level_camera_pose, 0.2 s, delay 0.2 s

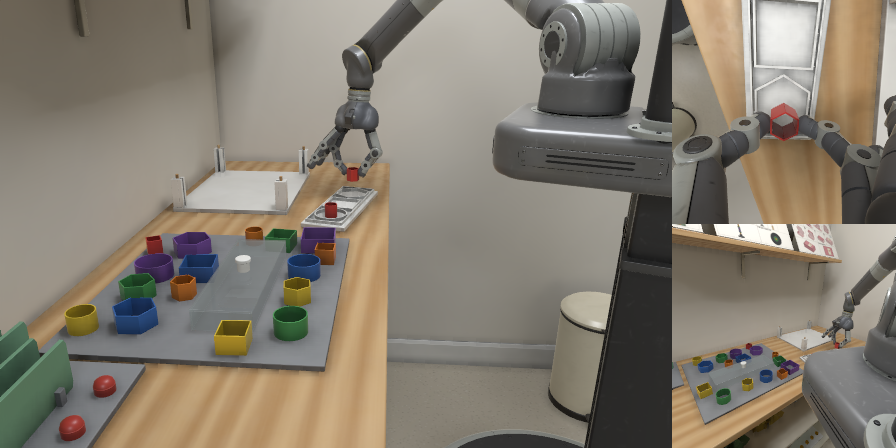R 44 380 1466, -8 99 -7, -95 -5 32, 26, tips 0 -26 176, 30 108 169, 0 24 178, -30 108 169. Camera 472, 0 35 94, 100 1 0
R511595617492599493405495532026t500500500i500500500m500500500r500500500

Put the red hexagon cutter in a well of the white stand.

R511598617492599491405495532011t500504499m500494498
